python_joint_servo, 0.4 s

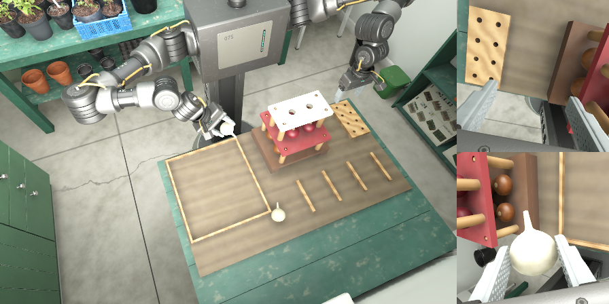R joints 104 58 -91 141 -53 10 -9, 384 -169 225, 8 60 -79, 19 -79 -58, 51. L joints 135 44 -122 126 -73 25 -13, 426 310 248, 0 0 -100, 1 -100 0, 80. Torso joints 778. Base. Camera 910 -359 1068, -45 17 -88, 36 93 0
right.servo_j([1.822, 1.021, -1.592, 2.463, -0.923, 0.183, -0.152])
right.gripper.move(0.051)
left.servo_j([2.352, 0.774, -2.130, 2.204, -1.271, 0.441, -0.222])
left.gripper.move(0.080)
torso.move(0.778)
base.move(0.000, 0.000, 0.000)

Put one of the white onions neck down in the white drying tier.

right.servo_j([1.953, 0.807, -1.487, 2.284, -0.932, 0.454, 0.270])
right.gripper.move(0.045)
